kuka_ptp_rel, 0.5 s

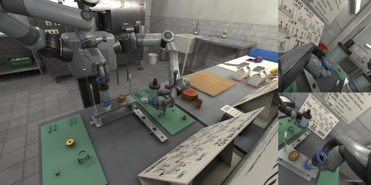R joints 136 74 -98 137 -87 72 -89, 356 -46 256, 1 0 -100, 100 1 1, 50, tips 16 13 123, 27 79 125, 6 80 124, -13 42 57. L joints 75 81 -111 100 28 51 126, 527 145 156, -41 -89 -21, -91 42 1, 46, tips 17 -14 123, 26 -77 125, 6 -76 124, -14 -43 56. Torso joints 586. Base. Camera 891 -210 527, -68 49 -55, 56 83 4

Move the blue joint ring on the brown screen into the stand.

R: PTP_REL {A1 -2.73, A2 -3.03, A3 -1.51, A4 1.86, A5 -5.32, A6 -1.68, A7 5.40}
R: GRIP(34.7)
L: PTP_REL {A1 0.01, A2 0.08, A3 0.00, A4 0.11, A5 -0.01, A6 -0.03, A7 -0.04}
L: GRIP(31.0)
L: SET_thumb({thumb_x -1.7, thumb_y 0.1, thumb_z 0.1})
